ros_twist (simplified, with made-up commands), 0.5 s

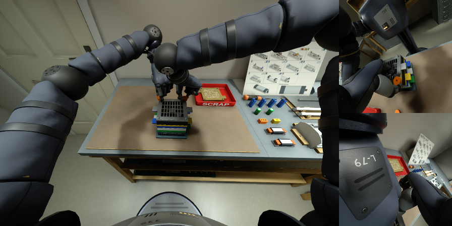R 503 -66 151, 1 0 -100, 66 -75 1, 11, tips 13 29 124, 15 65 125, 6 45 62, -11 43 56, -22 42 51. L 507 38 151, 0 -1 -100, 94 35 0, 10, tips 18 -30 124, 16 -65 126, 6 -45 63, -10 -43 56, -22 -42 51. Base. Head 0 48. Camera 129 0 466, 67 0 -74, 0 -100 0

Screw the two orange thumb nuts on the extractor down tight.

right_twist: {linear: {x: 0.000, y: 0.000, z: 0.000}, angular: {x: 0.00, y: 0.00, z: 0.00}}
right_gripper: {position: 0.021}
right_thumb: {thumb_x: 0.001, thumb_y: -0.015, thumb_z: 0.004}
right_index: {index_x: 0.000, index_y: 0.016, index_z: 0.001}
right_middle: {middle_x: 0.000, middle_y: -0.002, middle_z: 0.012}
right_ring: {ring_x: 0.002, ring_y: -0.007, ring_z: 0.008}
right_little: {little_x: -0.002, little_y: 0.000, little_z: 0.002}
left_twist: {linear: {x: 0.001, y: -0.001, z: -0.001}, angular: {x: 0.00, y: -0.01, z: 0.00}}
left_gripper: {position: 0.022}
left_thumb: {thumb_x: -0.003, thumb_y: 0.015, thumb_z: 0.000}
left_index: {index_x: -0.002, index_y: -0.018, index_z: 0.001}
left_middle: {middle_x: 0.000, middle_y: 0.002, middle_z: 0.014}
left_ring: {ring_x: 0.000, ring_y: 0.002, ring_z: 0.009}
left_little: {little_x: -0.001, little_y: 0.002, little_z: 0.004}
cmd_vel: {linear: {x: 0.000, y: 0.000}, angular: {z: 0.000}}
head: {pan: 0.00, tilt: 0.00}
